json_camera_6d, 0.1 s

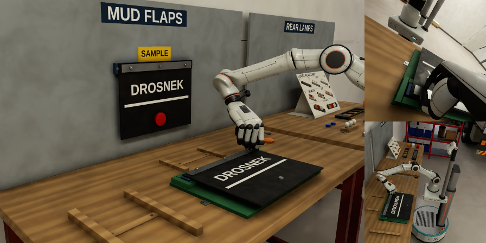R 263 113 1321, -1 97 24, 54 21 -82, 0, tips 26 52 155, 26 80 158, 10 64 89, -15 61 79, -31 60 72. Base. Camera 460, 1 -97 -23
{"arm": {"position": [0.263, 0.113, 1.321], "rotation": [0.843, -0.123, 0.523, 0.538, 0.211, -0.816], "gripper": 0.000, "thumb": [0.026, 0.052, 0.155], "index": [0.026, 0.080, 0.158], "middle": [0.010, 0.064, 0.089], "ring": [-0.015, 0.061, 0.079], "little": [-0.031, 0.060, 0.072]}, "base": [0.000, 0.000, 0.000]}

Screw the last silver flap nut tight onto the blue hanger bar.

{"arm": {"position": [0.261, 0.114, 1.322], "rotation": [0.842, -0.116, 0.528, 0.540, 0.209, -0.815], "gripper": 0.000, "thumb": [0.026, 0.061, 0.151], "index": [0.027, 0.069, 0.153], "middle": [0.010, 0.064, 0.089], "ring": [-0.015, 0.062, 0.079], "little": [-0.030, 0.060, 0.072]}, "base": [0.000, 0.000, 0.000]}
